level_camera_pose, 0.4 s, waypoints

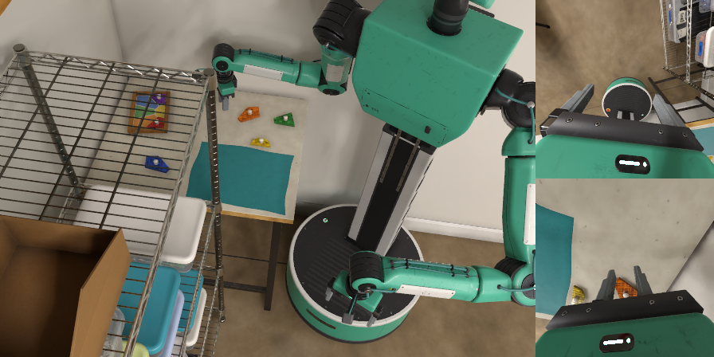R -92 1339 1339, -1 100 0, -35 -1 94, 34. L 270 1250 534, 0 100 0, -82 0 57, 110. Base. Camera 1416, 4 80 60, 100 -5 0
R477835585499600500465499594034 L568812384500600500418500557110 B500500500

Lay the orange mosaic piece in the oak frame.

R500839590499600500459500591037 L568813383500600500418500557110
